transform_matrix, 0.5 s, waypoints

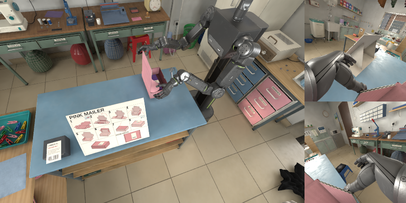R 630 -186 1005, 70 42 -58, 51 -86 0, 66, tips 12 0 105, 18 78 105, 3 79 105, -10 79 102, -22 77 91. L 627 185 1006, 72 -39 -58, -48 -88 0, 66, tips 13 0 104, 18 -79 105, 4 -79 105, -10 -79 102, -23 -80 90. Base. Camera 870 713 1777, -21 -50 -84, -95 30 6
right matrix: 0.497 0.514 0.700 0.630 0.300 -0.858 0.417 -0.186 0.814 0.003 -0.580 1.005; gripper: 0.066; thumb: 0.012 0.000 0.105; index: 0.018 0.078 0.105; middle: 0.003 0.079 0.105; ring: -0.010 0.079 0.102; little: -0.022 0.077 0.091
left matrix: 0.505 -0.479 0.718 0.627 -0.276 -0.878 -0.391 0.185 0.818 0.000 -0.575 1.006; gripper: 0.066; thumb: 0.013 0.000 0.104; index: 0.018 -0.079 0.105; middle: 0.004 -0.079 0.105; ring: -0.010 -0.079 0.102; little: -0.023 -0.080 0.090
base: 0.000 0.000 0.000

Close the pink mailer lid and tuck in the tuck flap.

right matrix: 0.355 0.791 0.498 0.627 0.458 -0.612 0.645 -0.155 0.815 -0.001 -0.580 1.005; little: -0.023 0.081 0.089
left matrix: 0.374 -0.765 0.525 0.625 -0.440 -0.644 -0.626 0.153 0.816 0.003 -0.577 1.005; thumb: 0.013 -0.001 0.104
base: 0.000 0.000 -0.001
